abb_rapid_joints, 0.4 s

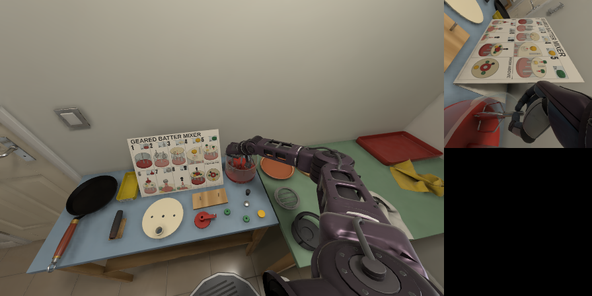R joints 60 52 -81 76 77 -26 -32, 599 -268 131, 32 -19 -93, 65 76 7, 0, tips 15 29 91, 16 46 92, 5 38 53, -9 36 47, -18 35 43. Torso joints 758. Base. Head -21 44. Camera 128 -32 703, 67 -25 -70, -36 -93 0
MoveAbsJ [59.9,52.5,-81.1,75.9,76.7,-25.6,-32.5], vmax, fine, tool0;
g_MoveTo 0.0;
Set_thumb [15.0,29.5,90.7];
Set_index [15.7,45.6,92.1];
Set_middle [5.2,37.6,53.1];
Set_ring [-8.6,35.8,47.2];
Set_little [-18.3,35.1,43.0];
Set_torso [758.4];
Set_base [0.0,0.0,0.0];
Set_head [-20.8,44.1];

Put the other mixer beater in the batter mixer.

MoveAbsJ [59.4,52.2,-81.2,75.2,77.0,-24.7,-34.1], vmax, fine, tool0;
Set_thumb [15.3,35.7,87.5];
Set_index [16.8,39.5,88.6];
Set_middle [5.2,37.7,53.0];
Set_ring [-8.9,35.2,46.8];
Set_little [-17.8,34.7,43.0];
Set_base [-0.2,0.0,0.0];
